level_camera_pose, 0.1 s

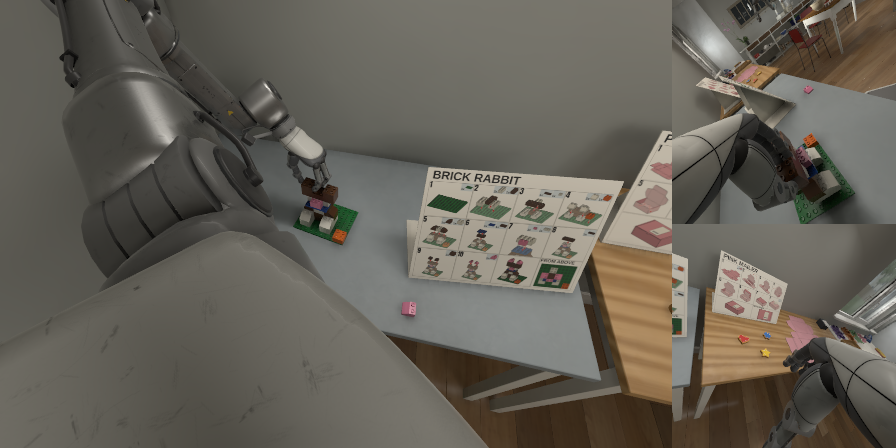R 657 413 -78, 0 100 0, 83 0 56, 104, tips 9 -10 133, 25 112 135, 7 113 135, -11 113 131. L -74 618 567, 0 100 -1, -92 0 40, 30, tips 15 -27 134, 26 -72 135, 6 -72 135, -11 -47 60. Base. Head 55 55. Camera 768, 0 82 57, 100 0 0
R664603231500600500583500556104t500500500i500500500m500500500r500500500 L482655392500600499408500540030t500500500i500500500m500500500r500500500 B500500500 E500500

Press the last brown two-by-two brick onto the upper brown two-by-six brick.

Lt500500499
